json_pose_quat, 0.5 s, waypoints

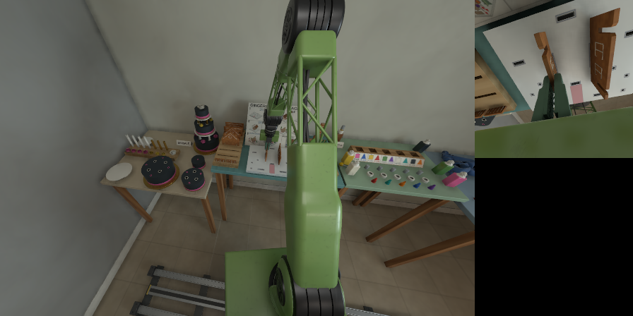R 773 -54 932, 0 0 -100, -22 -98 0, 5. Base. Camera 20 189 1633, 70 -5 -71, -7 -100 0
{"arm": {"position": [0.773, -0.054, 0.932], "rotation": [0.000, 0.994, -0.111, 0.000], "gripper": 0.005}, "base": [0.000, 0.000, 0.000]}

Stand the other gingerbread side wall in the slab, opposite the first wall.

{"arm": {"position": [0.773, -0.054, 0.922], "rotation": [0.000, 0.994, -0.108, -0.001], "gripper": 0.000}}
